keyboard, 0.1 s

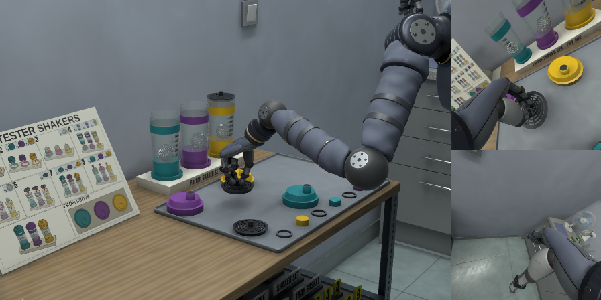R 569 289 2205, 0 100 0, -22 0 98, 96, tips 15 -12 123, 21 106 124, 4 106 125, -13 107 122, -28 104 102. L 30 664 1763, 0 100 0, 90 0 -44, 4, tips 15 -35 124, 24 -54 125, 6 -54 125, -10 -41 57, -22 -41 52. Base. Camera 738, 0 31 95, 100 0 0

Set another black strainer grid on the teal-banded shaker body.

L> a12 r21 w10 q1 x4
